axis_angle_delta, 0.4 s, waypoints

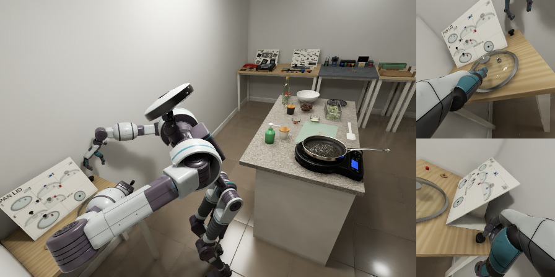R 690 -534 951, 0 1 -100, 95 30 0, 65, tips 22 15 153, 34 100 155, 9 100 154. L 528 -59 880, 0 0 -100, -92 38 0, 35, tips 72 -128 91, 38 -177 120, 7 -190 125. Base. Camera 161 872 1861, -21 -82 -54, -95 31 -10

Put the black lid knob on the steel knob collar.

right position: 7.7 1.7 -1.9; rotation: -0.90 0.45 0.00 0.7; thumb: 0.0 0.0 0.0; index: 0.0 0.1 0.0; middle: 0.0 0.0 0.0
left position: 0.0 0.1 -0.2; rotation: -0.21 0.78 -0.59 0.2; gripper: 3.5; index: 0.0 0.0 0.0
base: 0.0 0.0 0.0
